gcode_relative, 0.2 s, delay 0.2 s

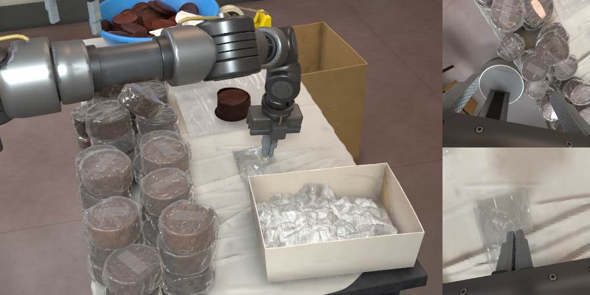R 616 -428 781, 7 21 -97, 70 -71 -11, 2. L 453 -57 1079, 0 0 -100, 0 -100 0, 110. Camera -423 -1016 1617, 68 47 -57, 54 -84 -4

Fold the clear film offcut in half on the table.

T1 G91 G1 X0.2 Y-0.1 Z-0.3 A0.0 B0.0 C0.0 S20.5
